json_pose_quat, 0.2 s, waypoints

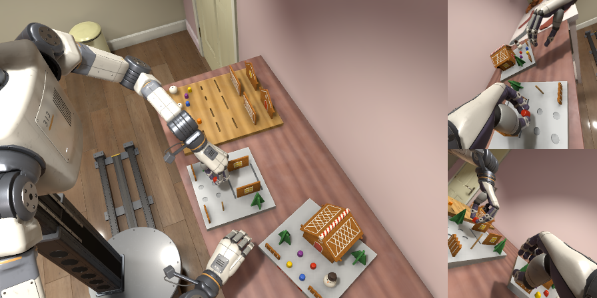R 490 -228 111, 46 49 -74, 52 53 67, 30, tips 15 24 124, 21 69 126, 4 69 125, -12 70 122, -27 72 109. L 463 4 100, -1 0 -100, -76 65 1, 10, tips 15 -33 124, 24 -58 126, 6 -59 126, -10 -41 58, -21 -40 53. Base. Camera 463 -589 1070, 4 59 -81, 98 -16 -7
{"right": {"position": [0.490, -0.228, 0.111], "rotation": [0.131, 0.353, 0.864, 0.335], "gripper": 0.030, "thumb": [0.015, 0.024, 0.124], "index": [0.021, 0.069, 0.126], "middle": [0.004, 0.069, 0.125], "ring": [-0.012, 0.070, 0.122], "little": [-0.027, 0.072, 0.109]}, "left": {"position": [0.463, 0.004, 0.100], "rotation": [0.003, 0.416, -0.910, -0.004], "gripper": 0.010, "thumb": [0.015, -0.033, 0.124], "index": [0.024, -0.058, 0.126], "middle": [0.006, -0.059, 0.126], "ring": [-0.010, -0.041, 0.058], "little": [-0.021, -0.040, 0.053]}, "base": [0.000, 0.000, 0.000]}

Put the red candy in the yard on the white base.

{"right": {"thumb": [0.015, 0.024, 0.125]}, "left": {"position": [0.463, -0.014, 0.065], "rotation": [0.003, 0.414, -0.910, -0.003], "gripper": 0.000, "thumb": [0.016, -0.042, 0.123], "index": [0.023, -0.054, 0.125], "middle": [0.006, -0.055, 0.124], "ring": [-0.009, -0.041, 0.058]}}
